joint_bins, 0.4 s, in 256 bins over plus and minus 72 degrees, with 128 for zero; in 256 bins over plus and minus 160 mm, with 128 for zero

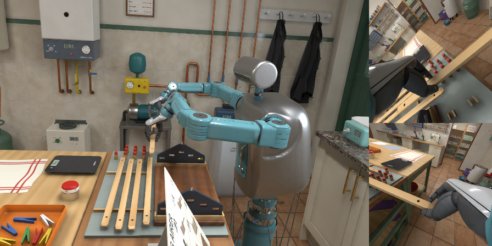R joints 110 76 -99 84 117 -49 8, 572 -404 979, 0 50 -87, 100 1 0, 8, tips 15 30 124, 16 62 125, 6 45 63. L joints 105 3 -85 84 56 -89 80, 568 -53 981, 0 0 -100, -100 -2 0, 7, tips 15 -33 124, 15 -64 125, 6 -45 62. Torso joints 232. Base. Camera 542 1322 1516, -8 -95 -31, -100 7 6

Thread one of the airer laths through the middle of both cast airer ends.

128 146 130 126 137 116 108 0 128 128 128 128 128 128 128 128 128 131 108 125 125 131 121 144 0 128 128 128 128 128 128 128 128 128 129 128 128 128
